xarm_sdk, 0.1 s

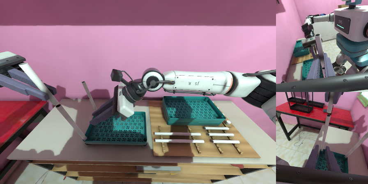R 363 163 218, -11 79 -60, 99 14 -1, 24. L 355 259 350, -17 -89 -42, -98 18 0, 13. Base. Head 0 40. Camera 155 0 519, 77 0 -64, 0 -100 0
right.set_servo_cartesian([363.1, 162.8, 218.2, -179.5, -53.4, 97.6])
right.set_gripper_position(162)
left.set_servo_cartesian([355.4, 258.9, 350.5, 180.0, -65.4, -100.5])
left.set_gripper_position(89)
base.move(0.0, 0.0, 0.0)
head.move(0.1, 39.6)

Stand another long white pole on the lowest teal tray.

right.set_servo_cartesian([363.0, 122.0, 202.6, -178.6, -44.4, 96.4])
left.set_servo_cartesian([355.5, 257.9, 346.7, 179.9, -65.2, -100.5])
left.set_gripper_position(2)
